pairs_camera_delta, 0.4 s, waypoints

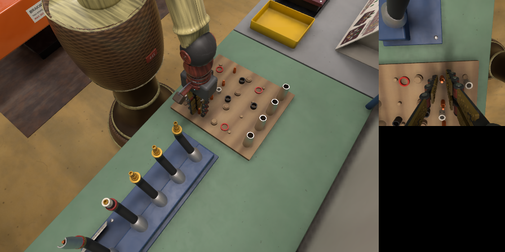R 33 -54 791, 5 44 90, -79 -54 30, 20. Camera 711, -5 -44 -90

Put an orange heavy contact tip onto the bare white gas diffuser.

position x=+0 y=+1 z=+0 rotation rx=+0.1 ry=-0.1 rz=+0.0 grip=-20
